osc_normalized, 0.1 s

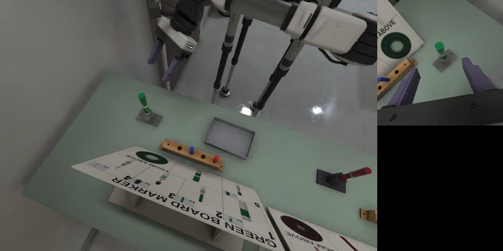R 675 -176 220, 59 -24 -77, -38 -92 0, 70. Camera 974 95 644, -39 -22 -89, -52 86 2

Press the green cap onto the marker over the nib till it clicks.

done
